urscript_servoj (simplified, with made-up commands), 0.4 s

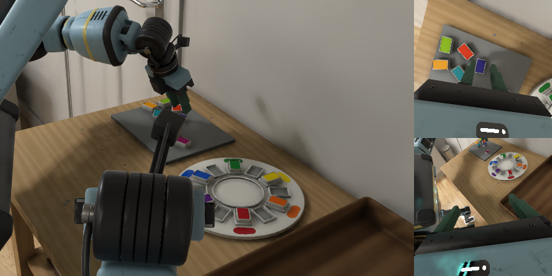R joints 105 56 -16 122 -57 90 -4, 388 -204 1088, 14 79 -60, 98 -19 -2, 110. L joints 141 68 -98 99 -105 83 60, 588 459 879, 37 20 -91, 48 -88 0, 32. Torso joints 262. Base. Camera 304 -690 1474, 26 83 -50, 96 -26 6
right: servoj([1.8384, 0.9793, -0.2739, 2.1277, -0.9913, 1.5763, -0.0629])
right: rq_move(0)
left: servoj([2.4654, 1.1903, -1.7033, 1.7340, -1.8246, 1.4494, 1.0479])
left: rq_move(180)
set_torso([0.262])
set_base([0.000, 0.000, 0.0000])

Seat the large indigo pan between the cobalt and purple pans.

left: servoj([2.4619, 1.1960, -1.7035, 1.7338, -1.8278, 1.4471, 1.0441])
